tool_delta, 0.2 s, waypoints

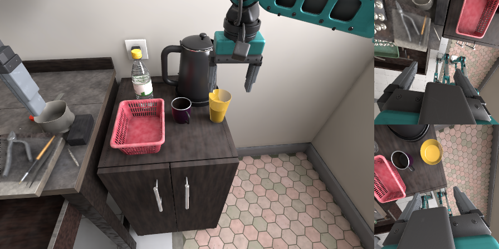R 106 274 402, 0 100 3, 100 0 1, 82. L -281 186 218, 0 100 0, 100 0 9, 94. Camera 487, 0 72 70, 100 0 0

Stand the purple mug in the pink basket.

R520474524500507514500 L485466500500500500500
